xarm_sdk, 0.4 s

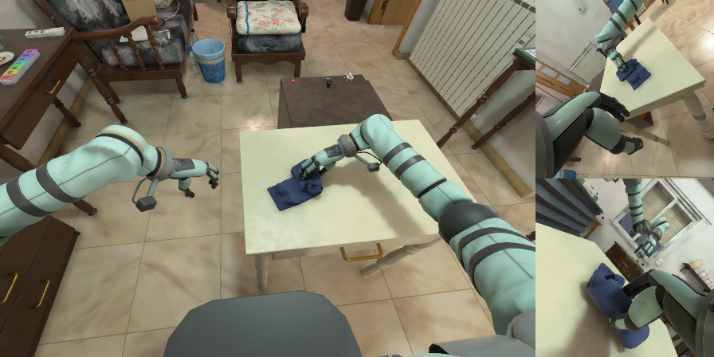R 485 -174 821, -7 39 -92, -16 90 40, 29, tips 13 17 104, 18 58 106, 4 58 106. L 423 113 897, 0 0 -100, -45 89 0, 40, tips 12 -13 105, 18 -66 106, 3 -66 105. Base. Head -6 49. Camera 134 -8 1355, 55 -7 -83, -10 -99 1
right.set_servo_cartesian([485.0, -174.2, 821.2, 156.4, 0.0, -170.1])
right.set_gripper_position(303)
right.move_thumb(12.5, 16.8, 104.2)
right.move_index(17.6, 58.3, 105.8)
right.move_middle(3.7, 58.0, 105.6)
left.set_servo_cartesian([422.9, 113.0, 897.0, 179.9, -0.2, -153.0])
left.set_gripper_position(425)
left.move_thumb(12.5, -12.7, 104.6)
left.move_index(17.9, -65.7, 105.5)
left.move_middle(3.3, -65.6, 105.3)
base.move(0.0, 0.0, 0.0)
head.move(-5.9, 49.0)

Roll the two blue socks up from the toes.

right.set_servo_cartesian([485.2, -172.4, 817.2, 156.3, 0.0, -170.0])
right.set_gripper_position(77)
right.move_thumb(12.5, 22.2, 104.3)
right.move_index(17.7, 49.2, 104.9)
right.move_middle(3.7, 50.1, 104.8)
left.set_servo_cartesian([423.2, 113.0, 896.9, 179.9, -0.2, -153.0])
left.set_gripper_position(424)
left.move_thumb(12.7, -12.3, 104.8)
left.move_middle(3.1, -65.4, 105.5)
base.move(0.0, -0.1, 0.0)
